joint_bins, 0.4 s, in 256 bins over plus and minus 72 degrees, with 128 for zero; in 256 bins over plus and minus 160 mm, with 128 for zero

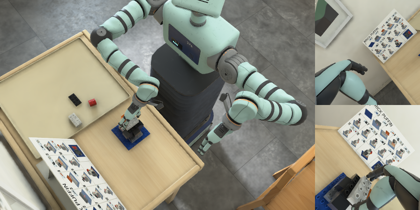R joints 97 23 -78 99 90 -112 136, 474 72 972, 0 -2 -100, 100 -5 0, 68, tips 12 2 104, 18 83 106, 4 83 105. L joints 18 103 30 111 134 -109 66, 399 395 1218, 0 0 -100, -100 0 0, 81, tips 13 10 103, 18 -89 104, 3 -90 105. Torso joints 240. Base. Camera 876 514 2324, -36 -28 -89, -72 69 7

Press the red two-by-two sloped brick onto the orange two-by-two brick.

133 130 131 128 135 126 128 251 128 128 129 128 130 127 128 125 128 128 128 128 128 128 128 128 255 128 128 128 128 128 128 128 128 128 128 128 128 128
